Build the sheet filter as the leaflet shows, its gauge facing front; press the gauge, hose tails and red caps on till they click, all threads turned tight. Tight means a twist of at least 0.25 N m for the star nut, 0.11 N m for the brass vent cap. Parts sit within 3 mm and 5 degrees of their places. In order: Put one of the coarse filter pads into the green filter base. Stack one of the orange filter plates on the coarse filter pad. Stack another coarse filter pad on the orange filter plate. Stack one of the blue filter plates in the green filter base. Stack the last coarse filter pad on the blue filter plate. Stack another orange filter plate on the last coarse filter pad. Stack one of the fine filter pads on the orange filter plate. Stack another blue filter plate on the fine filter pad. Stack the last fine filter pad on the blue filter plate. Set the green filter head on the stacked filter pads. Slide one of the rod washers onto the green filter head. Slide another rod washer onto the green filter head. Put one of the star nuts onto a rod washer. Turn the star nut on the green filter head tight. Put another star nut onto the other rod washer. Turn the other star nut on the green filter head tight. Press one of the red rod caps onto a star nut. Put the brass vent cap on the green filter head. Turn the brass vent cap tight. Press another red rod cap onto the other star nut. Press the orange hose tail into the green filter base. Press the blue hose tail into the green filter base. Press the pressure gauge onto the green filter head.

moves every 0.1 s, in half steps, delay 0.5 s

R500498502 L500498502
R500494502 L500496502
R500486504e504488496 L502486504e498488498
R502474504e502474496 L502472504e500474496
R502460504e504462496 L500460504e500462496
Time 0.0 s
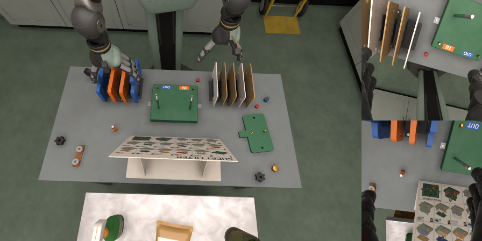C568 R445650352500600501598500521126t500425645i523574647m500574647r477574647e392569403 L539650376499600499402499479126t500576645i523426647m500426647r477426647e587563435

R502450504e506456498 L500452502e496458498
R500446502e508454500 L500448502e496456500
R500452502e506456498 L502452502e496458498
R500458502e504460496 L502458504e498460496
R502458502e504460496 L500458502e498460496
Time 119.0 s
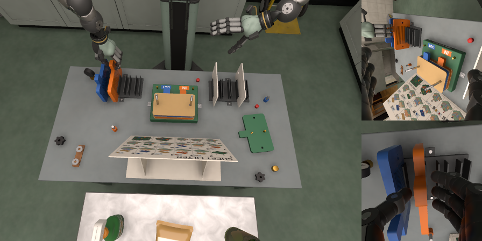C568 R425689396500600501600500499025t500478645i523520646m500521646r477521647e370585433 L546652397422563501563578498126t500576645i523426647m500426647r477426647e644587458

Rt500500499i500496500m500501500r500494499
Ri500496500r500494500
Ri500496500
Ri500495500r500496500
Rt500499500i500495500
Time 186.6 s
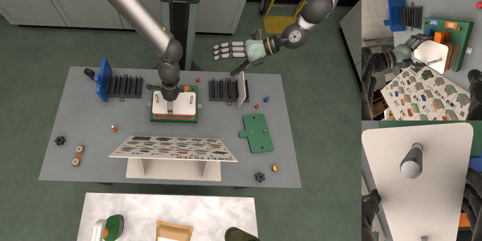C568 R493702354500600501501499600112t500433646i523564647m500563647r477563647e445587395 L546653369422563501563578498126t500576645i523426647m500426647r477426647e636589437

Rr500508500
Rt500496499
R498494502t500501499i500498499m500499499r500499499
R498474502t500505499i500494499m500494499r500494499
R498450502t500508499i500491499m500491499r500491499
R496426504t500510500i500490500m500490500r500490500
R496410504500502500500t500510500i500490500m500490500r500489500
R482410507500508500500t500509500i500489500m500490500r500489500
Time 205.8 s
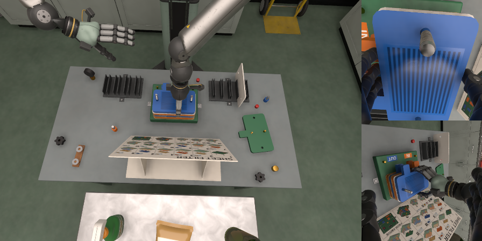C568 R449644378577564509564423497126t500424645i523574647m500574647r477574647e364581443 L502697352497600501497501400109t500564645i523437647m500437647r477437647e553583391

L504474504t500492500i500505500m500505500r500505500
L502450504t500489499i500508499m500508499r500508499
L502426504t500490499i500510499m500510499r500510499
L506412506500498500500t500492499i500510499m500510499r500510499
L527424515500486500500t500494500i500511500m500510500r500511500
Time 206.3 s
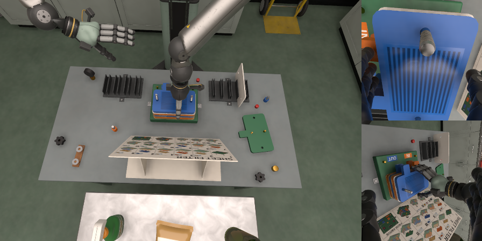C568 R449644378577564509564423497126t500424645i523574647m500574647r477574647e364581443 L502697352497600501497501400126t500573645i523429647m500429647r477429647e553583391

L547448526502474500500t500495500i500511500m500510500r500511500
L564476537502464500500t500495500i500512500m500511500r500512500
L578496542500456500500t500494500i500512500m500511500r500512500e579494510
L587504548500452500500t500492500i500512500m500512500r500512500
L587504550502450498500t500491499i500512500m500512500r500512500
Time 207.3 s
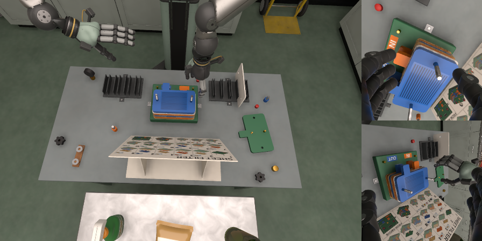C568 R449644378577564509564423497126t500424645i523574647m500574647r477574647e364582443 L522676363497600499537501407077t500552645i523459646m500457647r477459646e579568395

L587504550502450500500t500488500i500505500m500505500r500505500
L589504551502448500500t500488500i500504500m500505500r500504500
L589506549500448498500t500488500m500503500
L580504546500454498500t500491500i500500501m500501500r500500501
L574506544502458498500t500494498i500504499m500505499r500504499
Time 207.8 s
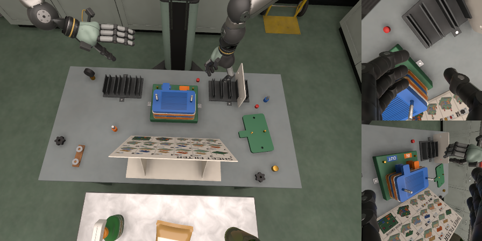C568 R449644378577564509564423497126t500424645i523574647m500574647r477574647e364582443 L546678376498600499577501436047t500539645i523476646m500475647r477476646e604572404

L566516539500462500500t500499500i500501500m500501500r500501500
L554528531500468500500t500497500
L533542520500480498500t500496499i500502499m500502499r500502499
L512546505t500487496i500507498m500507498r500507498
L502530502t500499500i500499500m500499500r500499500e496522492
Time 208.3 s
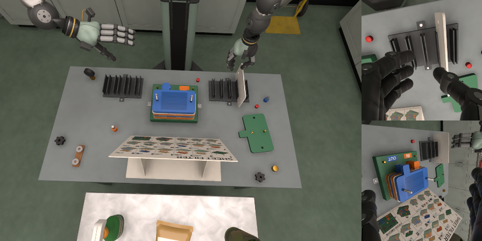C568 R449644378576564509564423497126t500424645i523574647m500574647r477574647e364582443 L569679390499600499598501478026t500524645i523481647m500481647r477481647e625575421

L498510502500500500500t500498500i500500501m500500501r500500501
Lt500504502i500496501m500496501r500496501
hold
hold
hold
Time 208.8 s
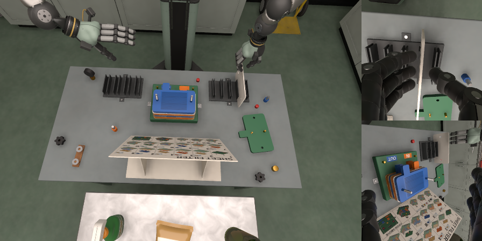C568 R449644378576564509564423497126t500424645i523574647m500574647r477574647e364582443 L579689395500600499600500498013t500517643i523486645m500486645r477486645e633581431

hold
L498500500
hold
hold
hold
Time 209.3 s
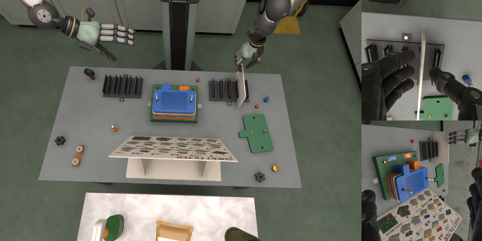C568 R449644378576564509564423497126t500424645i523574647m500574647r477574647e364582443 L579690395500600499600500498019t500519644i523482646m500482646r477483646e633583431

L502512504
L502524504
L500528502
Re502500494 L500528500e496524494
L500516502e502520500
hold
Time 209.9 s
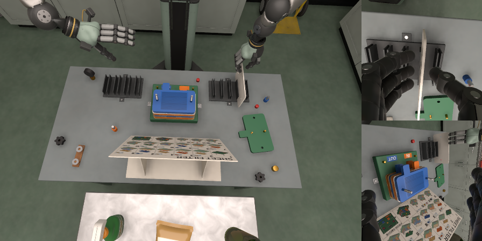C568 R449644378576564509564423497126t500424645i523574647m500574647r477574647e364582443 L578690395500600499600500498020t500520645i523482646m500482646r477482646e633583431

hold
hold
Lt500499500i500501500m500501500r500501500
Lt500496500i500504500m500505500r500504500
hold
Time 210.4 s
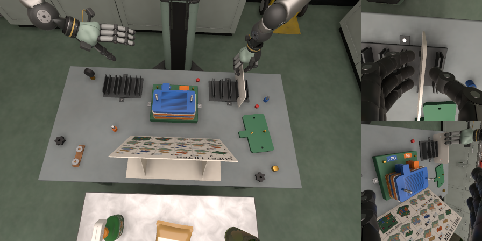C568 R449644378576564509564423497126t500424645i523574647m500574647r477574647e364582443 L578697395500600499600500498020t500520645i523482646m500482646r477482646e632587430

Lt500496500i500504500m500505500r500504500
Lt500496500i500504500m500505500r500504500
Lt500496500i500504500m500505500r500504500
Lt500496500i500504500m500505500r500504500
Lt500496500i500504500m500505500r500505500
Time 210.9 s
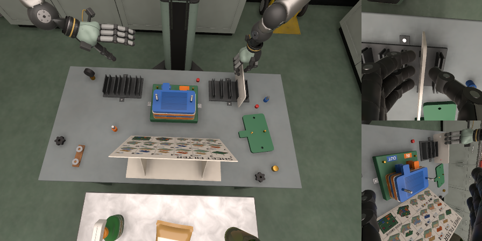C568 R449644378576564509564423497126t500424645i523574647m500574647r477574647e364583443 L578696395500600499600500498016t500518645i523484646m500484647r477484646e632587430

Lt500496500i500504500m500505500r500505500
Lt500496500i500505500r500505500
Lt500501500i500505500m500500499r500504500
Lt500494497i500502499m500504498r500503499
Lt500481490i500508496m500511495r500509496
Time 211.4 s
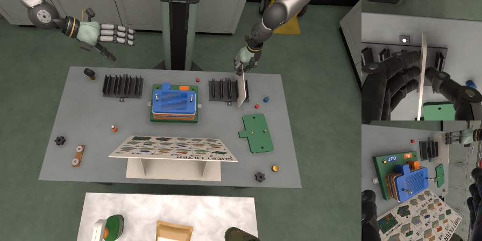C568 R449644378576564509564423497126t500424645i523574647m500574647r477574647e364583443 L578696395500600499600500498004t500513644i523489646m500491647r477490646e632587430

Lt500469481i500514492m500517492r500515492
R504500502 L500496502t500468479i500516492m500518491r500516491
R524506505498500500500 L500478502i500516492m500518491r500517491
R548514505 L500456502
R570520506496502500500 L502440502t500470480m500519491
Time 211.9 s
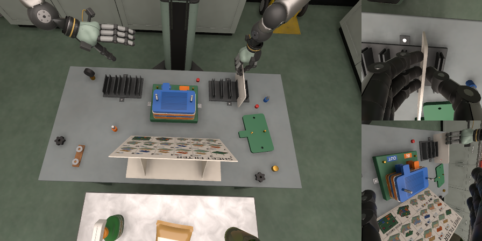C568 R449644378576564509564423497126t500424645i523574647m500574647r477574647e364583443 L578696395500600499600500498001t500512645i523493647m500493646r477494647e632587430

R587526508496504498500e519514471 L500430502500500502500
R596530507496504498500 L482422503500500508500
R601530509496504500500 L462422504501500516500
R601530509494506500500 L442442505501500526500
R598530507494506498500 L426464506502500534500
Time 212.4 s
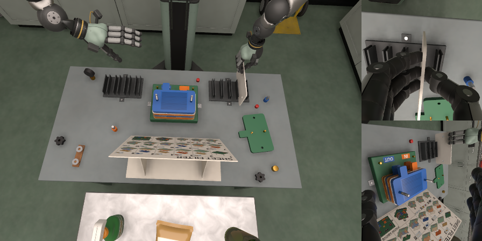C568 R456646379576564509564423497126t500424645i523574647m500574647r477574647e365584441 L578690395500600499600500498000t500509644i523494646m500494646r477494646e633586431

R594530507494504498500e541526450 L420476506504500538500
R592528507494504498500e547522445 L416476506502500540500
R576524506 L418476506500500540500
R556518507 L420478508502500540500
R530508504498502500500 L416476508502500540500e500510504
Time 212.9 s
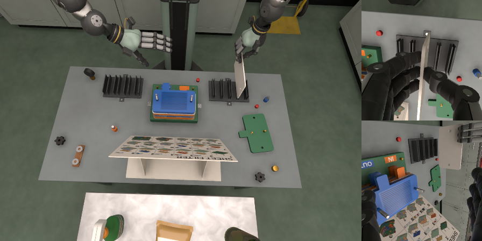C568 R482655381577564503564423498126t500424645i523574647m500574647r477574647e371589431 L568672396484599499599516498000t500509643i523494646m500494647r477494646e636581437

L416476506500500540500e502508500
L416476506500500538500
L418480506500500538500
L430484506502500534500
R500498502 L448486505501498526500
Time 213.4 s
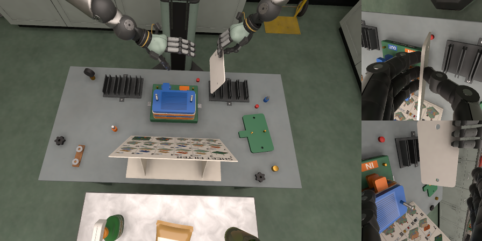C568 R503661382577563500563423499126t500424645i523574647m500574647r477574647e382595419 L545666396450587501587550498000t500509643i523494646m500494647r477494646e638584441

L470490504499498516500
Lt500471482i500517491r500518490
hold
hold
hold
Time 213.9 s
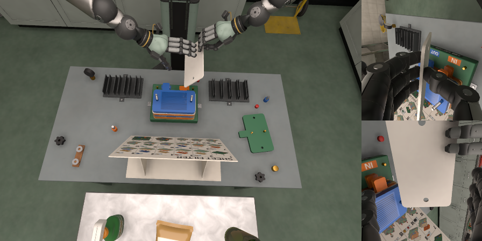C568 R503661382577563499563423499126t500424645i523574647m500574647r477574647e383595419 L524660397425566501566575498000t500509643i523493646m500494647r477494646e637587439

hold
R498500500 L498500502
R496500500
L498500504
hold
hold
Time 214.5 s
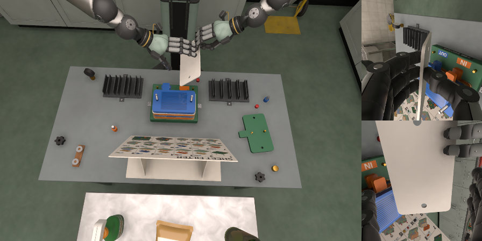C568 R503661382577563499563423499126t500424645i523574647m500574647r477574647e383595419 L522659397422563500563578498000t500509643i523493646m500494647r477494646e637589439

hold
R512508501
R526518501500500502500
R532524502500498504500
R532524500500498504500
R528522501500500502500
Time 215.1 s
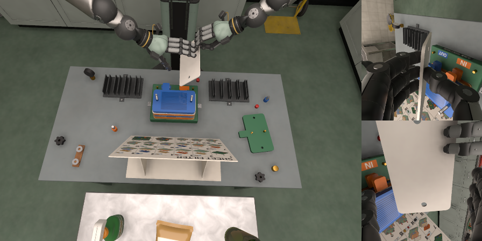C568 R503662382577563499563423499126t500424645i523574647m500574647r477574647e383595419 L522660397422563500563578498000t500509643i523493646m500494647r477494646e637589439

R522518503 L498498502
R512510503
hold
hold
hold
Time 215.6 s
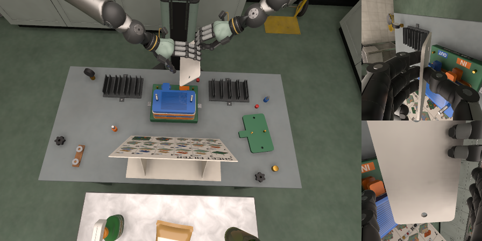C568 R509666382576565501565424499126t500424645i523574647m500574647r477574647e388598414 L522660397422563500563578498000t500509643i523493646m500494647r477494646e637589439

hold
R498498502t500502500i500498500m500498500r500498500
Rt500506500i500495500m500495500r500495500
Rt500509499i500492500m500492500r500492500
Rt500510499i500490500m500490500r500490500
Rt500509499i500489500m500489500r500489500
Rt500508499i500496499m500496499r500497499
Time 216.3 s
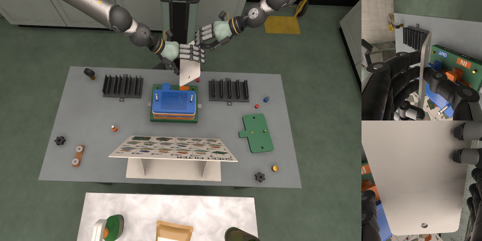C568 R512669382576565500565424499126t500424645i523574647m500574647r477574647e391600413 L522660397422563500563578498000t500509643i523493646m500494647r477494646e637589439

Rt500498500i500501500m500501500r500502500
Rt500505503i500497501m500498501r500499501
Rt500513504i500492502m500492502r500492502 Lt500472483m500519490
Rt500520504i500488502m500489502r500489502
hold
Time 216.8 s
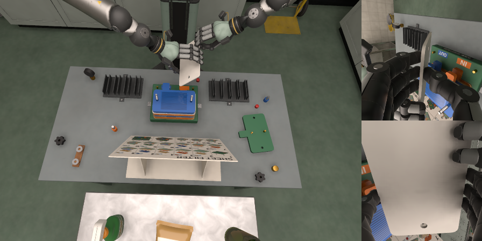C568 R512669382576565500565424499110t500434645i523562647m500562647r477562647e391600413 L522660397422563500563578498000t500509643i523494646m500494647r477494646e637589439

Rt500521502i500487502m500488501r500488501
hold
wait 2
Lt500478488i500514493m500515493r500515492
Lt500492497i500505498m500505498r500505498
Lt500501500i500499500m500499500r500499500
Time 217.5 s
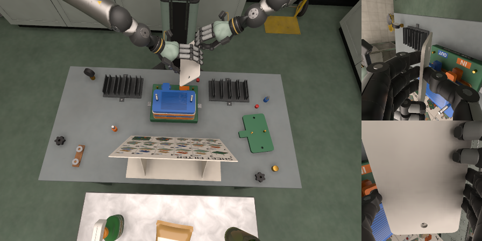C568 R512669382576565500565424499108t500436646i523562647m500562647r477561647e391600413 L522660397422563500563578498000t500509643i523494646m500494647r477494646e637589439

hold
Li500499500
L500496502t500500499m500500499r500500499
L512484503t500502499i500497499m500497499r500498499
L528470503t500508500i500492500m500491500r500491500
L546464502t500513500i500489500m500487500r500487500
R498498502498498502500 L560466499t500515501i500487500m500486500r500486500
R496496492494486506500 L568480498t500514501i500487500m500488500r500487500
R493494480489472513500 L572492498t500513501i500487500m500488500r500488500
R491494472483462517500 L562498499t500513500i500488500m500488500r500488500
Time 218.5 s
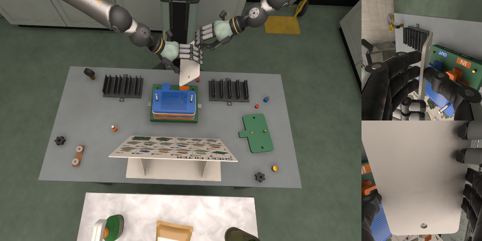C568 R512669382576565500565424499108t500435646i523562647m500561647r477561647e391600413 L523658397422563500563578498003t500512644i523491646m500491646r477491646e638589440

R489494473481458519500e552442461 L546500500t500513500i500488500m500488500r500488500
R488492471481456521500 L524500501t500513500i500488500m500488500r500488500
R488492471481456523500 Lt500513500i500488500m500488500r500488500
R489494473479456521500 Lt500513500i500488500m500488500r500488500
R487496475479456521500 Lt500513500i500488500m500488500r500488500
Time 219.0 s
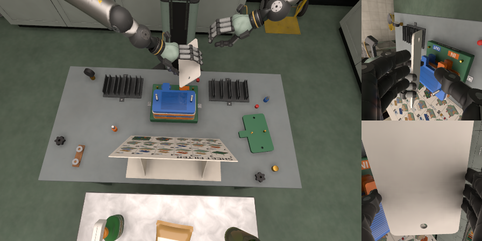C568 R511669380572569505568428510108t500435646i523562647m500561647r477561647e394597410 L540652397422563500563578498036t500528645i523474646m500474647r477474646e643587455

R487498475481456521500 Lt500513500i500488500m500488500r500488500
R489500473481456521500 Lt500513500i500488500m500488500r500488500
R489504473481456521500 Lt500513500i500488500m500488500r500488500
R489506475479456521500 Lt500513500i500488500m500488500r500488500
R489510475479456521500 Lt500512500i500488500m500488500r500488500
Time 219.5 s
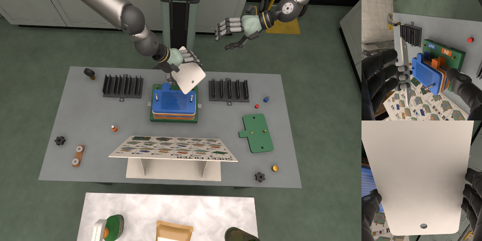C568 R508668371553583517567446550108t500435646i523562647m500561647r477561647e410582401 L546652397422563500563578498071t500546645i523457647m500457647r477457647e644588459

R489516475479458521500 Lt500508501i500489500m500488500r500489500
R489518477481458521500 Lt500506501i500491500m500491500r500491500
R489520479481460519500 Lt500506500
R489520479483464517500 Lt500504499r500498500
R489522483485470515500e546512500
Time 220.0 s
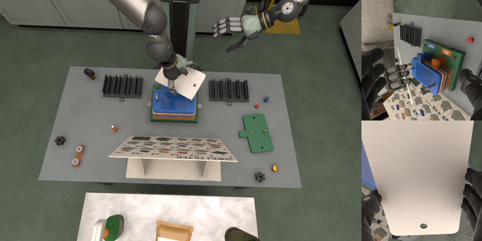C568 R505670363529594518546470583108t500435646i523562647m500561647r477561647e431570397 L546652397422563500563578498107t500564645i523439647m500439647r477439647e644587459

R493528488489478511500e530526496
R494532494492484508500e520534495
R494520498e510528495 L498498502
R498506502e504514498
R498498504498500500500e504502500
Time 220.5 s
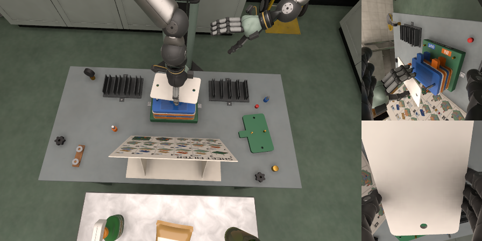C568 R502676356506599508514491599108t500435646i523562647m500561647r477561647e448566398 L546652397422563500563578498126t500575646i523426647m500426647r477426647e644587459

hold
hold
hold
hold
hold
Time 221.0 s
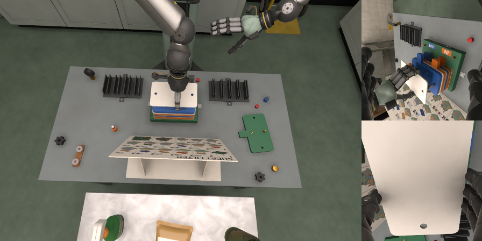C568 R501681354500600503502497600108t500435646i523562647m500561647r477561647e452571397 L546652397422563500563578498126t500575645i523426647m500426647r477426647e644587459

R498498502
L496496502
hold
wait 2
R500502502498500502500
R500506504496500504500
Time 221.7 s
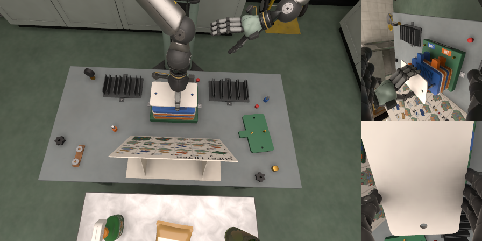C568 R501681354500600502502498600108t500435646i523562647m500561647r477561647e452571397 L546652397422563500563578498126t500575645i523426647m500426647r477426647e644587459

R500510504e508520498
R498510504498500502500e500528496
R496512502t500520502e504520498
R496510502
R498506504
hold
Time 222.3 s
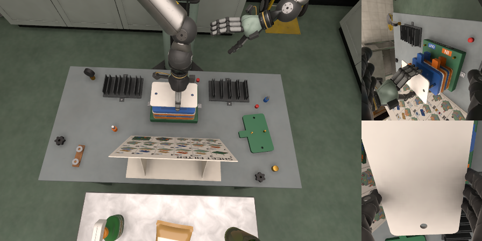C568 R501683354498600501502499600108t500435646i523562647m500561647r477561647e453571397 L546652397422563500563578498126t500575645i523426647m500426647r477426647e644587459

hold
hold
hold
hold
R496496502
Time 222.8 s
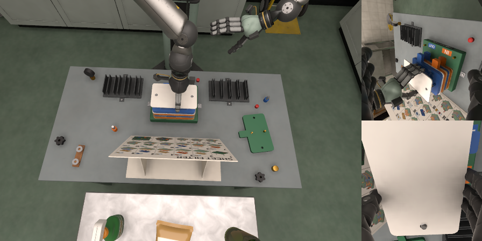C568 R501686354497600500502500600108t500435646i523561647m500561647r477561647e453575396 L546652397422563500563578498126t500575645i523426647m500426647r477426647e644587459

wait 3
R498502504
R498512504
R498544502e506544496
R498570502e512568495
R498554504
hold
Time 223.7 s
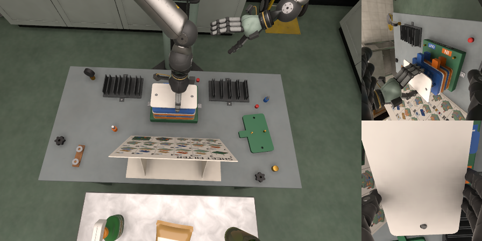C568 R501685354497600500502500600108t500435646i523561647m500561647r477561647e453575396 L546652397422563500563578498126t500575645i523426647m500426647r477426647e644587459

hold
hold
Rt500515502i500491501m500492501r500492501 L498498504
Rt500505501i500497501m500497501r500497501
Rt500499500i500501500m500501500r500501500
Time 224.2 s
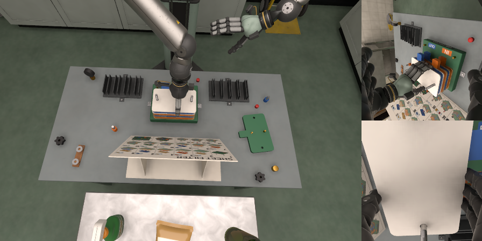C568 R502697354497600500501500600108t500435646i523561647m500561647r477561647e454585396 L546652396422563500563578498126t500575645i523426647m500426647r477426647e644587459

hold
Ri500501500m500501500r500501500
Rt500500501i500501500m500501500r500501500
Rt500498500i500503500m500503500r500503500
Rt500494500i500507500m500507500r500507500
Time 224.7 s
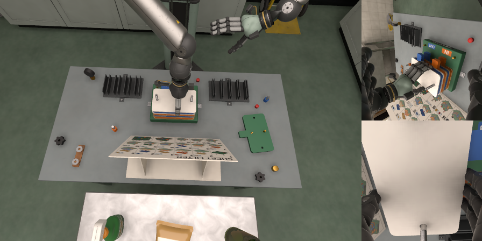C568 R501696354497600500502500600110t500434645i523562647m500562647r477561647e454585396 L546652397422563500563578498126t500575645i523426647m500426647r477426647e644587459

Rt500492499i500509500m500509500r500509500
Rt500494500m500507500r500507500
hold
Ri500501500r500502500
Ri500506498r500506498
Ri500514493r500516493
Ri500519490m500501500r500519490
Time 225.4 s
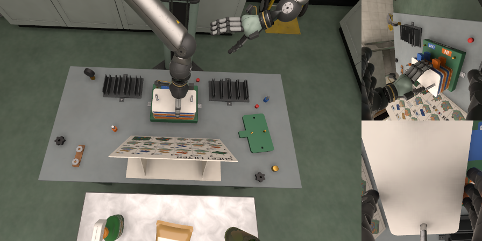C568 R501696354497600500502500600124t500428645i523570647m500570647r477569647e454585396 L546652397422563500563578498126t500575645i523426647m500426647r477426647e644587459

Ri500519489r500519488
Ri500516489r500516488
Ri500512491r500511491
hold
Rr500503497
